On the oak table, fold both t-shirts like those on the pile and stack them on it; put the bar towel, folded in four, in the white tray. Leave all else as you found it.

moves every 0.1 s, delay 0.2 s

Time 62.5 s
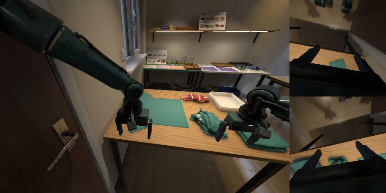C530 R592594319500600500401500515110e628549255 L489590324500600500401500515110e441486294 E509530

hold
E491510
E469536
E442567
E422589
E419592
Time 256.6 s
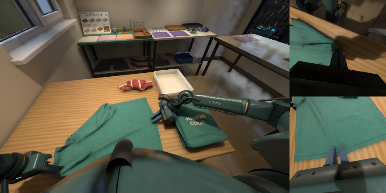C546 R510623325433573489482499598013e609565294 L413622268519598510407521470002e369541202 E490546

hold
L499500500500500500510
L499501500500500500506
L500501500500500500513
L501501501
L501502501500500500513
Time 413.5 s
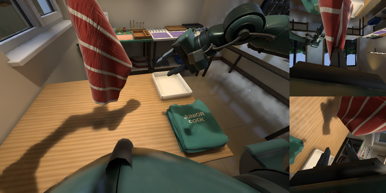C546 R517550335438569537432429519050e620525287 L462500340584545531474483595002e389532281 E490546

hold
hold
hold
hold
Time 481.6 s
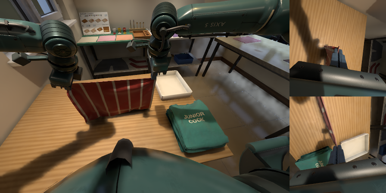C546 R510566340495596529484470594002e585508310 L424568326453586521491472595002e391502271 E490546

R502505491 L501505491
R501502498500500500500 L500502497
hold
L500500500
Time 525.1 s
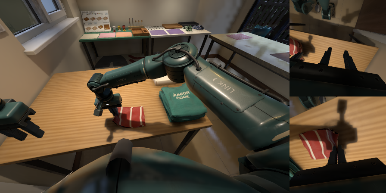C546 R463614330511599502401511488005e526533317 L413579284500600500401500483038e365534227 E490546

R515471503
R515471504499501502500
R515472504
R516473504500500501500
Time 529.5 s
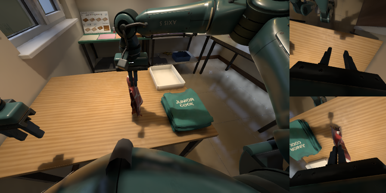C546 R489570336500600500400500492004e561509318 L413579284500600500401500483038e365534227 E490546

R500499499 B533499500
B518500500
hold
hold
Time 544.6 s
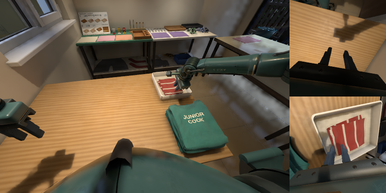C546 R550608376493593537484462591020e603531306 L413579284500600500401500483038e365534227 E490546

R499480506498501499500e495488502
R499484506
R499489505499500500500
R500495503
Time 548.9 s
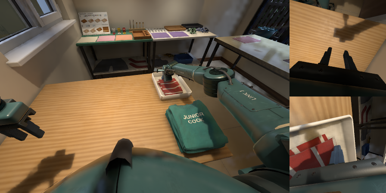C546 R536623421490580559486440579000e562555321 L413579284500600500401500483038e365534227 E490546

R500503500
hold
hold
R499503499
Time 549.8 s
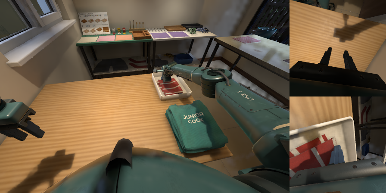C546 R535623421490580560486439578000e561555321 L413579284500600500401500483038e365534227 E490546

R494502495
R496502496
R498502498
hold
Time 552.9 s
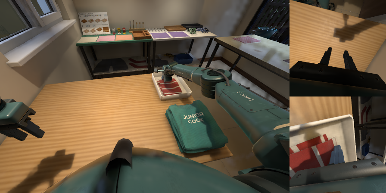C546 R536623422490580560486439578000e561556320 L413579284500600500401500483038e365534227 E490546

R502488495499500500510
R503480490499500500506
R503475485498500500509
R504474482496500499500e526471498
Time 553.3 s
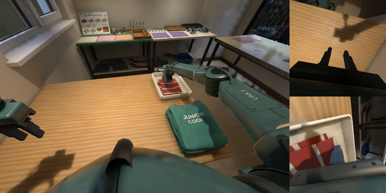C546 R537621420490580559486440579000e564553321 L413579284500600500401500483038e365534227 E490546

R505475481495500499508e522472497
R506476480495501499500
R506477479495500499506
R506478478494500499500
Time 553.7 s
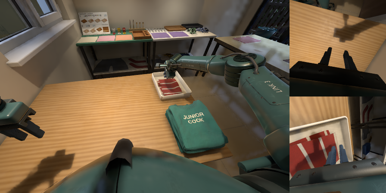C546 R538610413490583555486444582012e576541320 L413579284500600500401500483038e365534227 E490546

R506479478494500500508
R506480477494500500500
R506482476493500499508
R506483474493500499500
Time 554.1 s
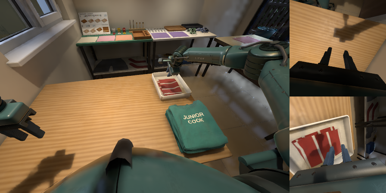C546 R541601403492587549485451586026e585533317 L413579284500600500401500483038e365534227 E490546

R507484474494500499504
R506487479495500499500
R504491485496500499500
R502496492
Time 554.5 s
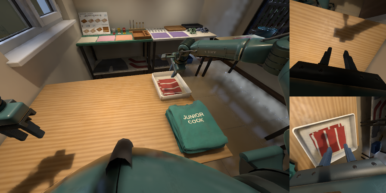C546 R544593392493591540485459590038e593527312 L413579284500600500401500483038e365534227 E490546

hold
hold
hold
R501493493498500500505
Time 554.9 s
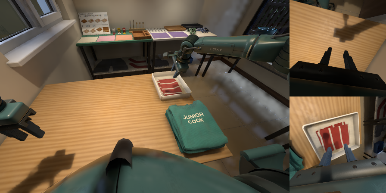C546 R545590387494593537484462591038e595525311 L413579284500600500401500483038e365534227 E490546

R502485484497500500514
R503477474495500499500
R504473466493500499514
R505471462493500499500e515483484
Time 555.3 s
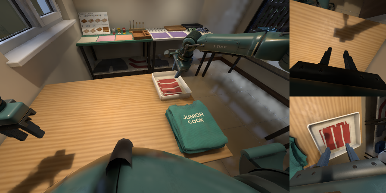C546 R546586382494594534484465592052e597524309 L413579284500600500401500483038e365534227 E490546

R505472460493501499510
R504474460492501498500
R504476459492500498506
R504478458492500499500
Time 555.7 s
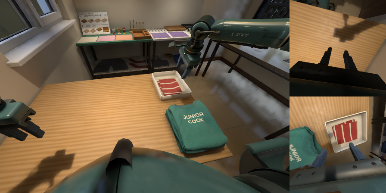C546 R548574366496597525484475596071e604517303 L413579284500600500401500483038e365534227 E490546

R505479457492500499505
R504480456492500499500
R503481455492500499505e511494485
R504482454492500499500e510493484
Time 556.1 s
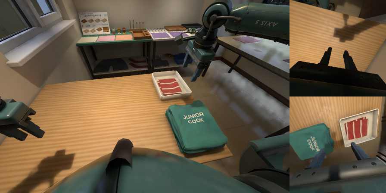C546 R549564347498599514483486598082e610515296 L413579284500600500401500483038e365534227 E490546

R504484455492500499503
R503488463494500499500
R502492473495500499500
R501496486
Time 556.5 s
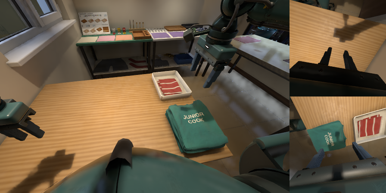C546 R551557328499600503483497598090e615513289 L413579284500600500401500483038e365534227 E490546

R500499495
hold
hold
hold
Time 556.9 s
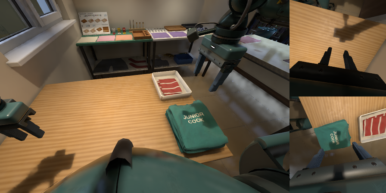C546 R552555322500600500483500599090e616513287 L413579284500600500401500483038e365534227 E490546

hold
hold
hold
hold
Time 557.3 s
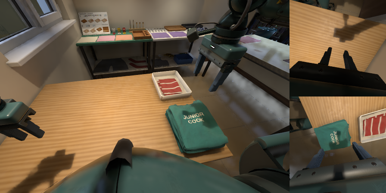C546 R552555323500600500483500599090e616513287 L413579284500600500401500483038e365534227 E490546

hold
hold
hold
hold
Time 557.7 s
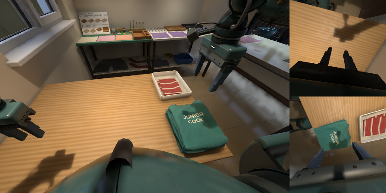C546 R552555323500600500483500599090e616513287 L413579284500600500401500483038e365534227 E490546

done
